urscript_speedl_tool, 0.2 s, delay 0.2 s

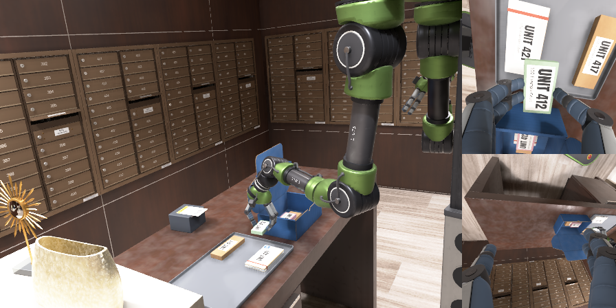R 719 311 1593, -56 83 10, -32 -11 -94, 126, tips 0 -75 146, 12 74 147, -12 74 147. L 51 621 1262, 0 100 0, -87 0 50, 40, tips 0 29 145, 12 -29 146, -12 -29 146. Base. Camera 723, -3 26 96, 100 10 0

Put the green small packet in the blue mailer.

speedl(in_tool([0.000, 0.000, 0.000, 0.00, 0.00, 0.00]), a=5) # right
rq_move(0) # right
set_thumb([0.000, 0.000, 0.000]) # right
set_index([0.000, 0.000, 0.000]) # right
set_middle([0.000, 0.000, 0.000]) # right
speedl(in_tool([-0.230, -0.030, -0.024, -0.01, 0.04, 0.10]), a=5) # left
rq_move(203) # left
set_thumb([0.000, 0.000, 0.000]) # left
set_index([0.000, 0.000, 0.000]) # left
set_middle([0.000, 0.000, 0.000]) # left
set_base([0.000, 0.000, 0.00])
